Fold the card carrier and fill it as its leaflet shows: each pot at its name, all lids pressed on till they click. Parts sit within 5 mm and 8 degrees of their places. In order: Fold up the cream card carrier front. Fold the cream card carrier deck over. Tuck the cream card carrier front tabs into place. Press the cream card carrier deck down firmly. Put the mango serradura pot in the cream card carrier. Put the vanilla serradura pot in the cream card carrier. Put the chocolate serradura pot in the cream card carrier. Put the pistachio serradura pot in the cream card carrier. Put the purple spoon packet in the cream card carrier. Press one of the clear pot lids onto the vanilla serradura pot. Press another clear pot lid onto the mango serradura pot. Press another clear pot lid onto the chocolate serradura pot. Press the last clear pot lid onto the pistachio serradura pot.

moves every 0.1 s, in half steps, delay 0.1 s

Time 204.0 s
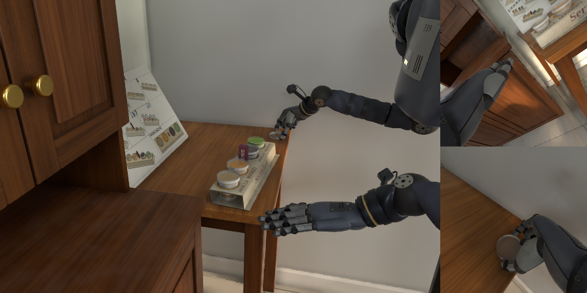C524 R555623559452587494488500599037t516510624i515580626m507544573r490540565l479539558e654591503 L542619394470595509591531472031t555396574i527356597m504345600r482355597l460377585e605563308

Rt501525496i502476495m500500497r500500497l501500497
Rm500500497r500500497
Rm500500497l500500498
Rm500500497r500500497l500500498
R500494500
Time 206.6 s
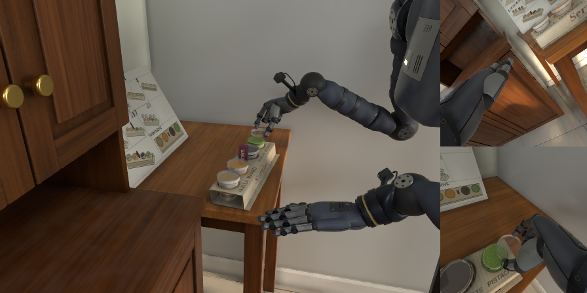C524 R532605519455588484465499594036t515512624i515579625m507545563r490543556l478542551e636597503 L542619394470595509591531472031t555396574i527356597m504345600r482355597l460377585e604563308

R478500462498494501500
R488500479
R495500493500498500500
R500500500
hold
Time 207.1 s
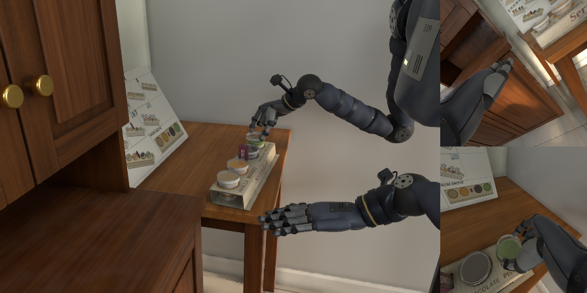C524 R529605514455587482462500593036t515512624i515579625m507545563r490543556l478542551e634597501 L542619394470595509591531472031t555396574i527356597m504345600r482355597l460377585e604563308

hold
hold
R503502501
R504504499
hold
hold
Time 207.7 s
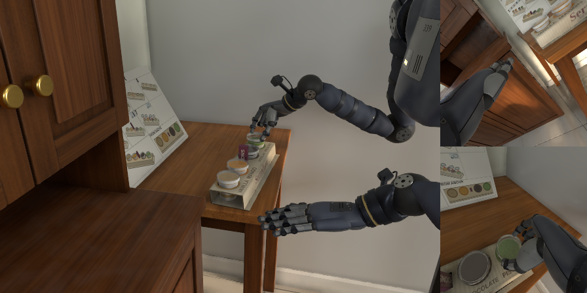C524 R529605514455587482462500593036t515512624i515579625m507545563r490543556l478542551e634597501 L542619394470595509591531472031t555396574i527356597m504345600r482355597l460377585e604563308

R500500500
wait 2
R500504500
R500508500
R500510500e504496509
R500510500e504496517
Re502496513
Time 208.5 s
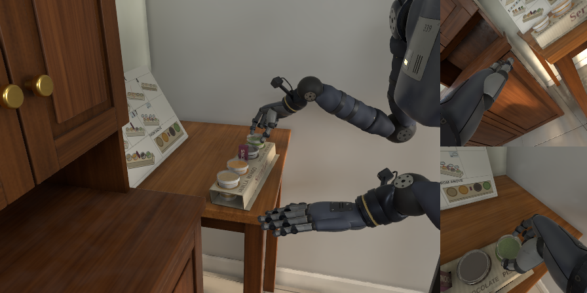C524 R529607514455587482462500593036t515512624i515579625m507545563r490543556l478542551e635597503 L542619394470595509591531472031t555396574i527356597m504345600r482355597l460377585e605563308

hold
R500500500t503524496i502476495
hold
R500502500
R500508500
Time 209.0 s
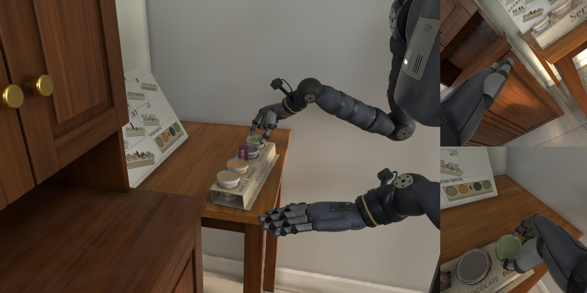C524 R529608514455587482462500593036t517511625i515579625m507545563r490543556l478542551e636597504 L542619394470595509591531472031t555396574i527356597m504345600r482355597l460377585e605563308

R500516500
R500520500t500524496
R500524500
R500524500
hold
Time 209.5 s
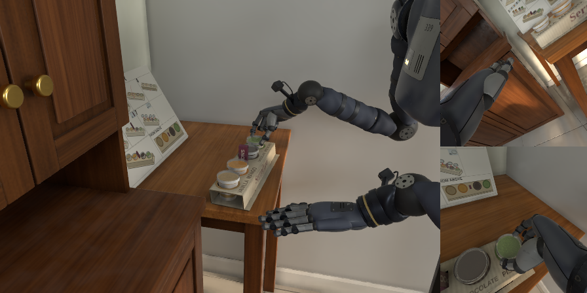C524 R529609514454587482462499593036t519511624i515579625m507545563r490543556l478542551e637596503 L543619394470595509591531472031t555396574i527356597m504345600r482355597l460377585e605563308

Rt497525496
R499518498
R499510498
R499500498
R497490499
R499484498
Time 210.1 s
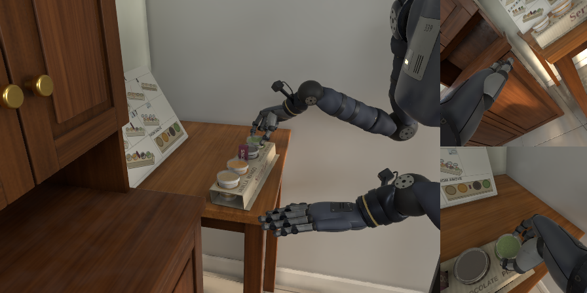C524 R529609514455587482462500593036t517511624i515579625m507545563r490543556l478542551e636597503 L542619394470595509591531472031t555396574i527356597m504345600r482355597l460377585e605563308

R499486498
hold
R500498500
hold
hold
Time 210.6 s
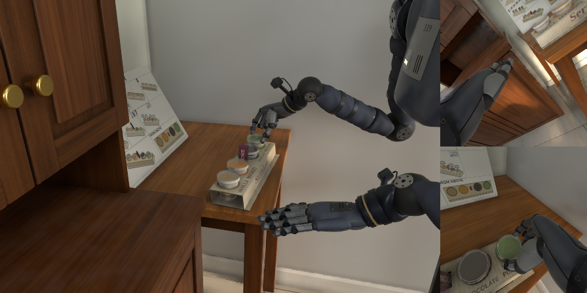C524 R529607514455587482462500593036t514511624i515579625m507545563r490543556l478542551e635597503 L542619394470595509591531472031t555396574i527356597m504345600r482355597l460377585e605563308

hold
R500498500
R501496502
hold
hold
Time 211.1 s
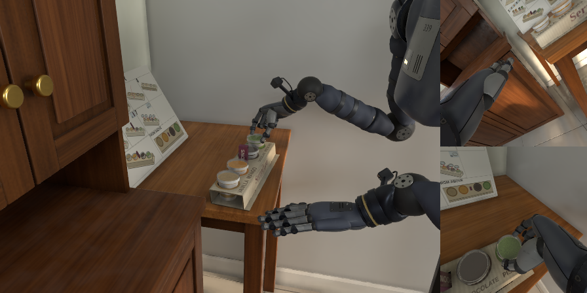C524 R529606514455587482462500593036t514511624i515579625m507545563r490543556l478542551e635597503 L542619394470595509591531472031t555396574i527356597m504345600r482355597l460377585e605563308

R500500500
hold
R500504500
R502510499
R502512499
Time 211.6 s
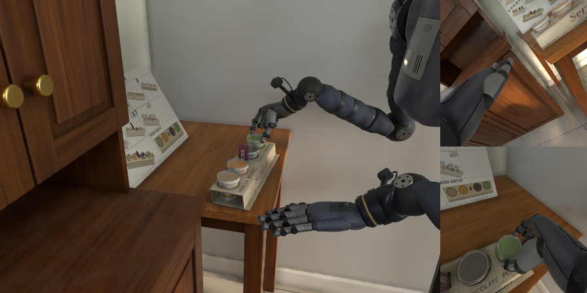C524 R529607514455587482462500593036t514511624i515579625m507545563r490543556l478542551e636597503 L542619394470595509591531472031t555396574i527356597m504345600r482355597l460377585e605563308

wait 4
Rt501513499i501488499
Rt499500500i500499500
Rt500498500i500501500
Rt500497500i500502500
Rt500497500i500503500
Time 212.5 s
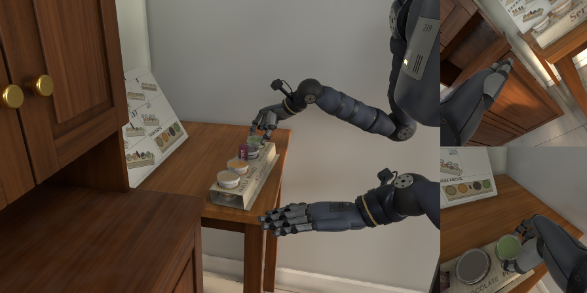C524 R529608514455587482462500593040t515509624i515581625m507545563r490543556l478542551e636597503 L542619394470595509591531472031t555396574i527356597m504345600r482355597l460377585e605563308

Rt500493500i500508500m500499503r500499502l500499501
Rt500494500i500509500m500499507r500496503l501498505
Rt500497500i500506500m500498507r500499505l500499504
Rm500499507r500499504l501498504
Rm500500505r500501505l500499504
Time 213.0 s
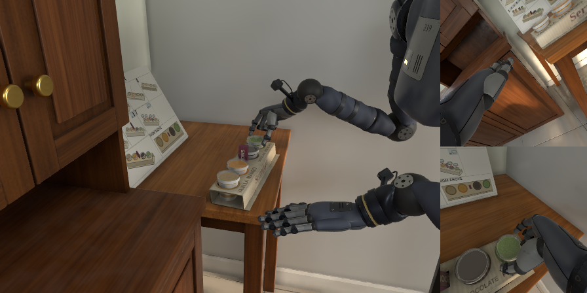C524 R529608514455587482462500593049t514503624i515590625m507543570r490541560l478540555e636597503 L542619394470595509591531472031t555396574i527356597m504345600r482355597l460377585e605563308

Rr500499505l501499504
Rl500501503
R500488500t501500500m500500501r500500502l501500502
R500468500r500500501e485500510
R493446500r500500501e463502513
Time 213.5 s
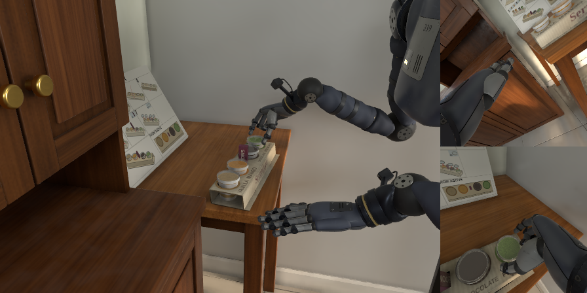C524 R529605514455587482462500593049t515503624i515590625m507543574r490540565l479539559e635597504 L542619394470595509591531472031t555396574i527356597m504345600r482355597l460377585e605563308

R478426500e433504512
R455424502e408502510
R431440502e391494507
R426460502e400490503
R438472502e425486511
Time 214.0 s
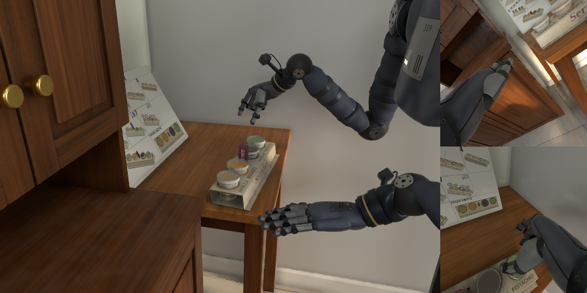C524 R516589514455588482462500593049t515503624i515590625m507543574r490540566l479539560e611596506 L542619394470595509591531472031t555396574i527356597m504345600r482355597l460377585e605563308

R461482500e455488516
Re482492512
R498500501
hold
R500500500
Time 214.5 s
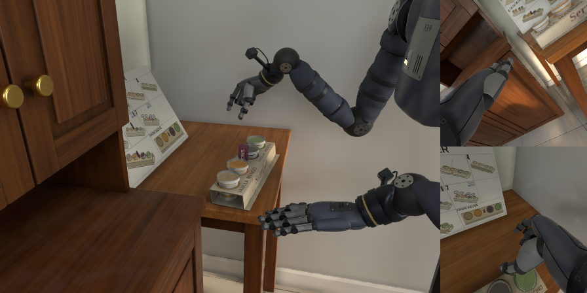C524 R511587515455587482462500593049t515503624i515590625m507543574r490540566l479539560e606595509 L542619394470595509591531472031t555396574i527356597m504345600r482355597l460377585e605563308

hold
hold
hold
hold
hold
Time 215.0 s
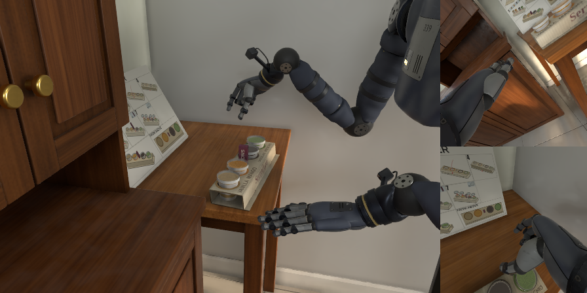C524 R511586514455587482462500593049t515503624i515590625m507543574r490540566l479539560e606595509 L542619394470595509591531472031t555396574i527356597m504345600r482355597l460377585e604563308

hold
hold
hold
hold
hold
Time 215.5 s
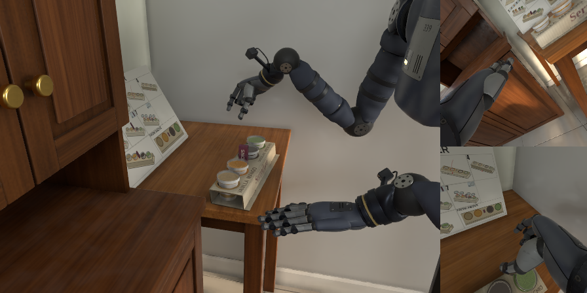C524 R511586514455587482462500593049t515503624i515590625m507543574r490540566l479539560e606595509 L542619394470595509591531472031t555396574i527356597m504345600r482355597l460377585e604563308

done
